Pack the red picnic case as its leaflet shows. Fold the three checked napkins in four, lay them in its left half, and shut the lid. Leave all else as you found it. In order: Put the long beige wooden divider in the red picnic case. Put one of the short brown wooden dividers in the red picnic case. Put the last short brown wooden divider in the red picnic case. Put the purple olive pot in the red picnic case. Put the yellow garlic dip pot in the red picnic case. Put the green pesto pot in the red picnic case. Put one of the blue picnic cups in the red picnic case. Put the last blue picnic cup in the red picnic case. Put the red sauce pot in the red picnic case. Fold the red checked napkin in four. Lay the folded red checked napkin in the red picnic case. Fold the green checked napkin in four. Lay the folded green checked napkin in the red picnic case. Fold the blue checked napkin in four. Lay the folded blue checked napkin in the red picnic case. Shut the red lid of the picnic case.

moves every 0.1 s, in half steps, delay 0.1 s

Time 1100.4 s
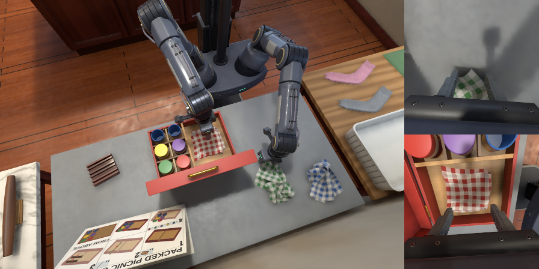C567 R503696338507600502470500595071e464612402 L572727312500600500597500525049e582645387

L500512503
L500510503
L500508503
hold
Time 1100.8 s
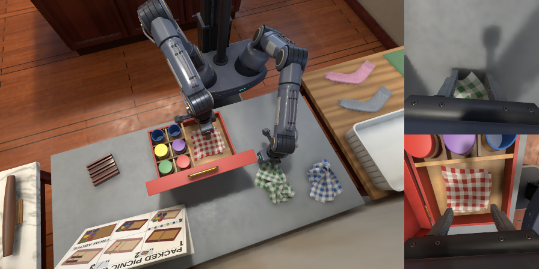C567 R503696338507600502470500595071e464612402 L572729312500600500597500525049e582646387

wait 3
L502500501
L502502501
hold
L500502503500500500495
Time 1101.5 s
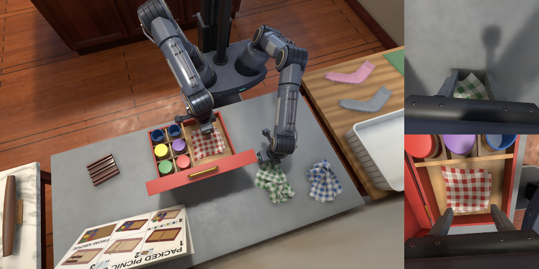C567 R503696338507600502470500595071e464612402 L572730312500600500597500525049e582646387

L500504503
hold
L500504503
hold
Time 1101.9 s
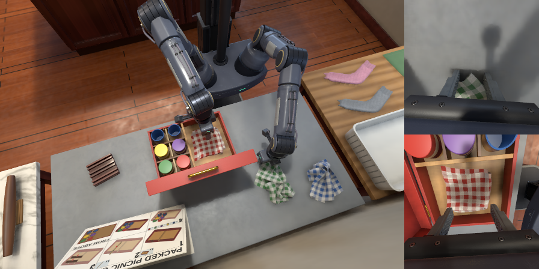C567 R503696338507600502470500595071e464612402 L572730313500600500597500525044e582647386

L500502503
L500502503500500500495
hold
hold
